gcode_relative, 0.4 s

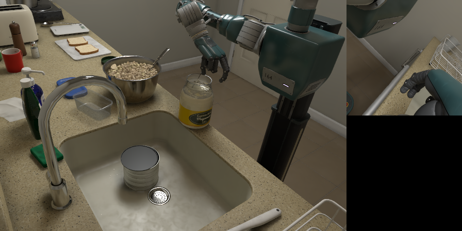R 269 -140 374, -3 7 -100, -21 97 7, 67, tips 15 6 125, 24 88 125, 6 88 125, -10 40 66, -21 39 59. Camera 942 525 824, -50 -66 -56, -82 57 7

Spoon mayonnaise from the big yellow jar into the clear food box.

G91 G1 X5.3 Y-2.2 Z-0.8 A0.0 B0.0 C0.0 S67.7
